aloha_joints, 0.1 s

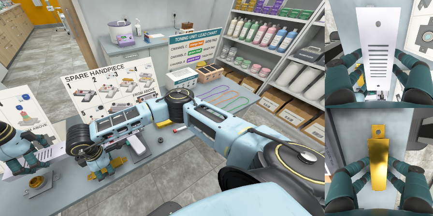R joints 77 4 -93 91 -103 87 87, 382 74 15, 0 0 -100, -100 -1 0, 28, tips 19 -23 130, 19 22 131, -19 22 131, -19 -23 131. L joints 78 55 -71 105 -95 100 48, 472 245 122, 0 0 -100, 100 0 0, 52, tips 19 33 131, 19 -35 131, -19 -35 131, -19 33 131. Torso joints 694. Base. Camera 125 -38 536, 61 -34 -72, -49 -87 0
[1.354, 0.967, -1.242, 1.824, -1.654, 1.742, 0.832, 0.47, 0.019, 0.033, 0.131, 0.019, -0.035, 0.131, -0.019, -0.035, 0.131, -0.019, 0.033, 0.131, 1.349, 0.075, -1.619, 1.590, -1.794, 1.512, 1.522, 0.25, 0.019, -0.023, 0.130, 0.019, 0.022, 0.131, -0.019, 0.022, 0.131, -0.019, -0.023, 0.131, 0.694, 0.000, 0.000, 0.000]

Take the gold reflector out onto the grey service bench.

[1.354, 0.967, -1.241, 1.823, -1.654, 1.743, 0.831, 0.34, 0.019, 0.020, 0.128, 0.020, -0.014, 0.127, -0.018, -0.014, 0.126, -0.018, 0.013, 0.126, 1.349, 0.073, -1.618, 1.587, -1.794, 1.511, 1.520, 0.12, 0.019, -0.020, 0.129, 0.019, 0.017, 0.130, -0.019, 0.016, 0.129, -0.019, -0.018, 0.129, 0.694, 0.000, 0.000, 0.000]
